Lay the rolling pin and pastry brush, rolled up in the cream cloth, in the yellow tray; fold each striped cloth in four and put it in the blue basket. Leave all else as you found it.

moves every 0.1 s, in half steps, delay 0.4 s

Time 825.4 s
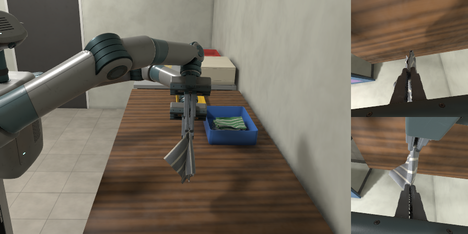C522 R513606478498571430600500497003e456547463 L513629493497553415600500497008e459592614

hold
hold
hold
R498498494
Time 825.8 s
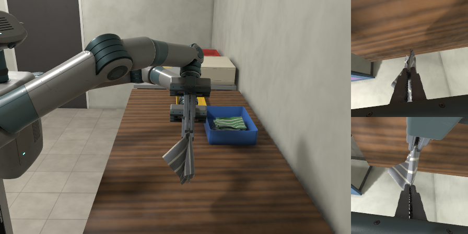C522 R512606478498570429600500497003e456547463 L513629492497551414600501497008e459593614

hold
hold
hold
hold
hold
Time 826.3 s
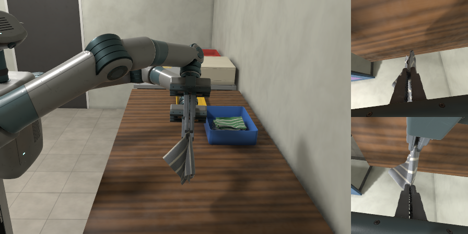C522 R513606478498571429600500497003e456547463 L513629492497551414600501497008e459593614

L497498499499500498530
hold
hold
hold
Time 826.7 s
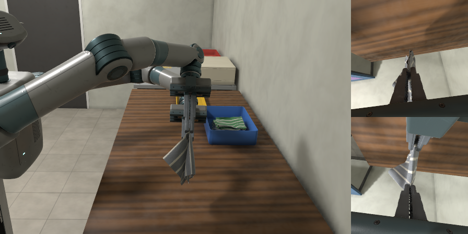C522 R513606477498571429600500497003e456547463 L513629492497552414600501497008e459593614

hold
hold
L499498498501494497500e497488503
L499498498501488496500
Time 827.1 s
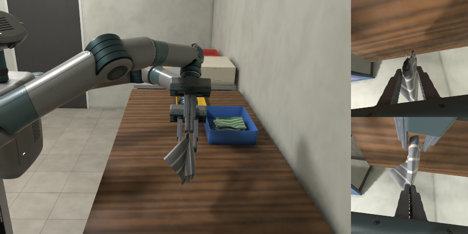C522 R513606477498571429600500497003e456547463 L513629492497551414600500497038e459593615

L500498500501482489500
L500498500500478487500
L502498499502474485500
L502496499502472485500
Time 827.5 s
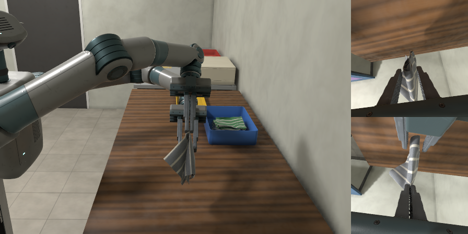C522 R513606477498571429600500497003e456547463 L513629492499551414600499498038e458592615

L501496497501472483500
R497500497 L501496497499474484500
L501496497499474484500
L499496496500476485500
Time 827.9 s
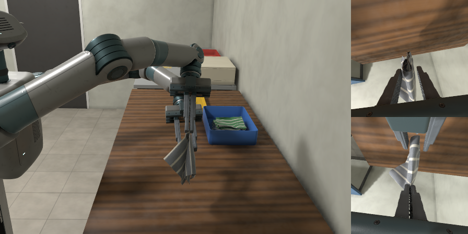C522 R513606477498571429600500497003e456547463 L513629492514551415599492511038e455585619

L497496497500476485500e479310387
L498496501500476485500
L504496505502476487500e481376386
L507496508502476487500e489432426
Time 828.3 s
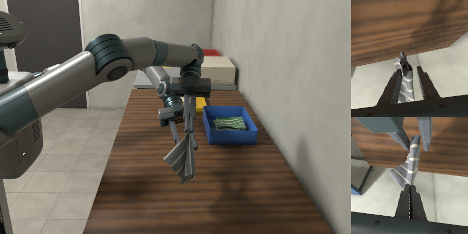C522 R513606477498570429600500497003e456547463 L514629492531549418595484526038e452565615

L507498508e497474463
Le502494485
Le505502496
L497498499502498499500e504504501
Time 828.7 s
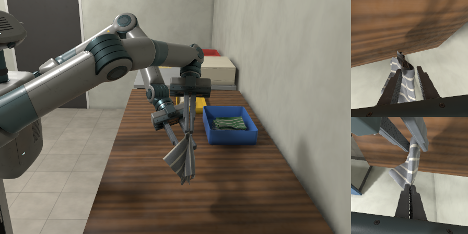C522 R512606477498571429600500497003e456547463 L514628492545545423589477538038e448541597

L497498497e504506501
Le504508501
L497498497500500500500
hold
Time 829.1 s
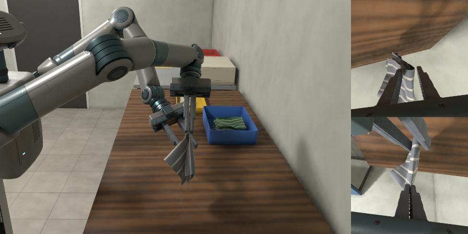C522 R513606478498570429600500497003e456547463 L515629493550544426586474543038e448539595

hold
hold
hold
L497500499500500500462
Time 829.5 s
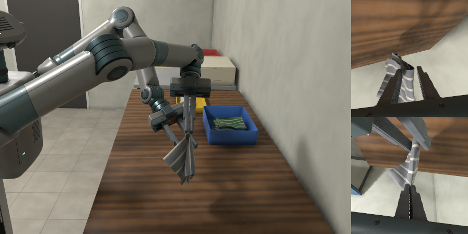C522 R513606477498571429600500497003e456547463 L515629493551544426586474543038e448539595

L496500495
L493502492
L490504488
L490504488
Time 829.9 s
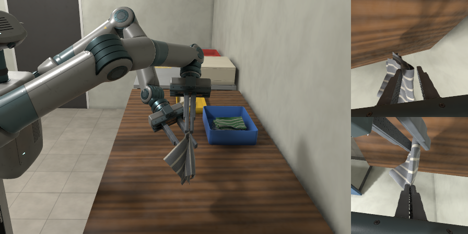C522 R513606477498571429600500497003e456547463 L515629493551544426586474543030e448539595

hold
hold
R497498499
hold
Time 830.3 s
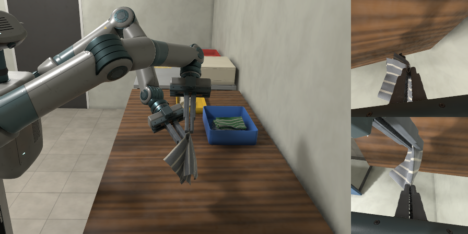C522 R513606477498571429600500497003e456547463 L514629492551544426586474543009e448539593

hold
hold
hold
hold
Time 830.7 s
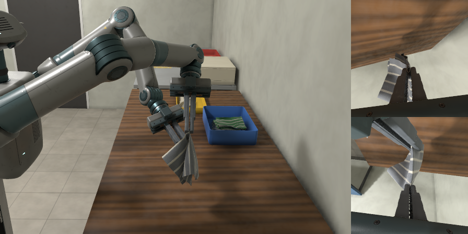C522 R513606477498571429600500497003e456547463 L514630491551544426586474543009e448539593

hold
R497498499502500499500 L496498499501506504500
L496496501502512508500
R498498501504500501500 L495496504504520511500
R499498503506500500500 L496494508505526515500
R499498504506500500500 L497494511505528517500
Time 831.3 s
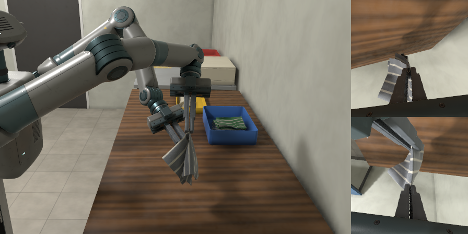C522 R513606477498571429600500497003e456547463 L514630491551544426586474543009e448539593

R499498504508500500500 L501492516508530518500
R497498505 L502492518508530518500
R497498503508500499500 L500492519506530519500
R497498503508500499500 L495492516506530519500
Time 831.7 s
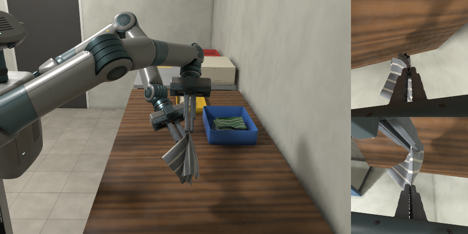C522 R513606478498572431600500497003e456547462 L513629491539549422592479533009e450553608

R499498503508500500500 L493490513506530519500
R499498504513500500500 L494486514512528517500
R498498507517500501500 L496484520516526516500
R499498511525500500500 L496480528524518511500
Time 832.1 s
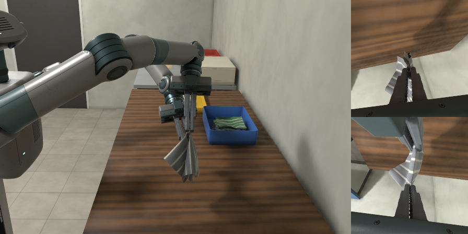C522 R513606479498575434600500497003e456546461 L514628495520556420598488516009e454575618

R500498515531500499500 L498476532530510507500
R501496516535500499500 L499470536535504504500e501428462
R499496517537500499500 L500470540538500501500
R501498516537500499500 L502470539537500499500
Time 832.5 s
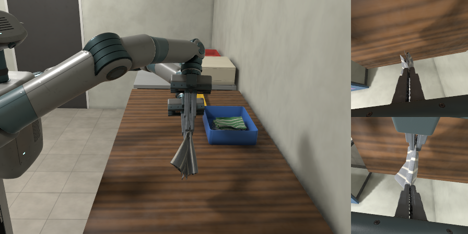C522 R513606480498580440600501497003e456546458 L514627498502562422600498500004e457578614

R501500516537500499500 L502472539539500498500
R502500518537500499500 L503470537537500499500
R502500518538500501500 L503468535538500501500
R499500517538500501500 L501468531538500501500e498440440
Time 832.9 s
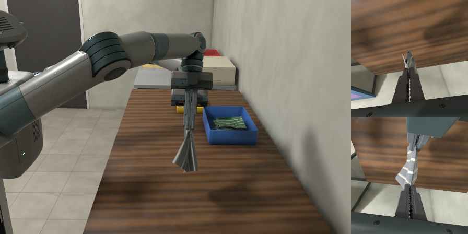C522 R514606483499590456600500497003e456544449 L514622504498576435600500497004e456566609

R499500517538500501500 L500468527537500499500
R500502515537500499500 L500470525537500499500
R500502515535500499500 L500468525537500499500
R501502516535500499500 L500468527538500501500
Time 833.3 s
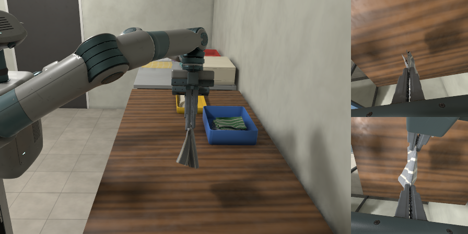C522 R514606487499597476600500497003e457544439 L515618511499588452600500497004e455556602

R501502516535500499500 L502468527537500499500
R500500515534500500500 L501474523534500500500
R499500511527500500500e502518460 L499478517527502500500e500476446
R498498507
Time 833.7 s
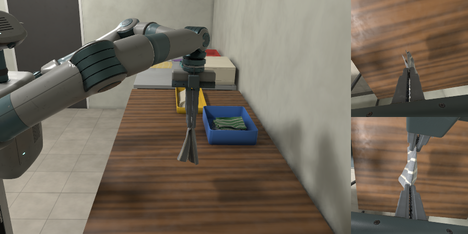C522 R515607489500600496600500498003e457547428 L515613515499596471600500497004e454547592

L498492507
L497496503502500499500
hold
hold
